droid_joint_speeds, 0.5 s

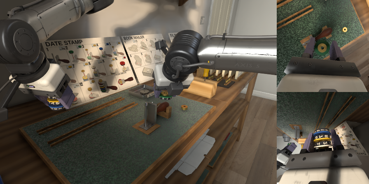R joints 63 14 -84 44 75 -104 4, 561 -201 979, -49 -25 -84, 46 -89 0, 46. L joints 40 21 -82 101 76 -64 120, 297 -60 965, -40 -51 -76, -79 62 0, 45. Torso joints 550. Base. Camera 719 208 1157, -69 -62 -37, -67 74 1

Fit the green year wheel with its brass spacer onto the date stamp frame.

[0.00, 0.00, 0.00, 0.00, 0.00, 0.00, 0.00, 0.60, 0.10, -0.14, -0.03, -0.21, 0.21, -0.20, -0.39, 0.61, 0.000, 0.000, 0.000, 0.000]
